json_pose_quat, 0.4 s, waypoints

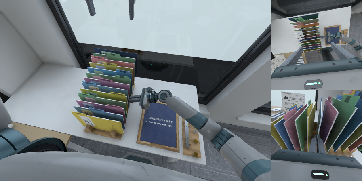R 494 157 166, -2 91 -42, 100 0 -5, 4. L 538 183 656, 0 0 -100, 0 -100 0, 128. Base. Head 12 54. Camera 127 15 818, 57 12 -82, 20 -98 0
{"right": {"position": [0.494, 0.157, 0.166], "rotation": [0.396, -0.605, -0.587, -0.364], "gripper": 0.004}, "left": {"position": [0.538, 0.183, 0.656], "rotation": [0.000, 1.000, 0.001, -0.001], "gripper": 0.128}, "base": [0.000, 0.000, 0.000], "head": [0.202, 0.951]}

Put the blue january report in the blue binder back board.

{"right": {"position": [0.498, 0.034, 0.248], "rotation": [0.397, -0.605, -0.587, -0.364], "gripper": 0.000}, "left": {"position": [0.538, 0.182, 0.657], "rotation": [0.000, 1.000, 0.001, 0.000]}}
